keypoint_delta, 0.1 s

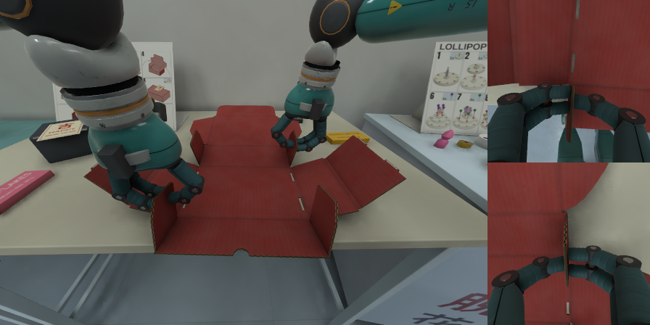R 120 194 339, -4 98 17, 100 4 1, 0, tips 0 -10 128, 12 6 130, -12 5 130. L -118 198 175, 0 99 14, 100 0 0, 0, tips 0 10 129, 12 -5 129, -12 -5 131. Base. Head 0 35. Camera 245, 0 57 82, 100 0 0

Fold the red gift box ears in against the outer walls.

R499507479500493528500493529t500514491i500491493m500486493 L500501522507502469498502469t500485490i500513493m500513492 B500500500
